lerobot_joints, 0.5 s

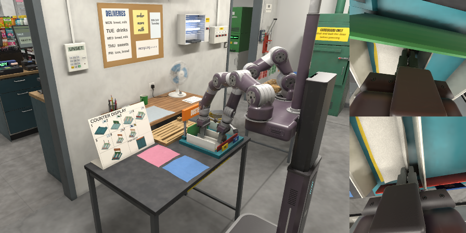R joints -35 28 84 53 -59 9 93, 373 -11 53, 23 0 -97, 0 -100 0, 8. L joints -24 73 18 55 0 33 24, 511 -11 49, 1 0 -100, 0 -100 0, 8. Torso joints 849. Base. Camera -385 1319 832, 61 -70 -37, -76 -65 -1
{"right_j1.pos": -34.6, "right_j2.pos": 27.7, "right_j3.pos": 83.8, "right_j4.pos": 52.9, "right_j5.pos": -58.8, "right_j6.pos": 9.1, "right_j7.pos": 92.7, "right_grip.pos": 8, "left_j1.pos": -24.0, "left_j2.pos": 73.2, "left_j3.pos": 18.4, "left_j4.pos": 54.6, "left_j5.pos": -0.4, "left_j6.pos": 33.1, "left_j7.pos": 24.4, "left_grip.pos": 8, "t1.pos": 848.9, "forward.pos": 0.0, "left.pos": 0.0, "turn_left.pos": 0.0}

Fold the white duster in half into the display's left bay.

{"right_j1.pos": -34.6, "right_j2.pos": 27.4, "right_j3.pos": 83.9, "right_j4.pos": 53.1, "right_j5.pos": -58.8, "right_j6.pos": 9.1, "right_j7.pos": 92.6, "right_grip.pos": 24, "left_j1.pos": -24.1, "left_j2.pos": 73.0, "left_j3.pos": 18.6, "left_j4.pos": 54.8, "left_j5.pos": -0.3, "left_j6.pos": 33.0, "left_j7.pos": 24.4, "left_grip.pos": 24, "t1.pos": 848.9, "forward.pos": 0.1, "left.pos": 0.2, "turn_left.pos": 0.0}
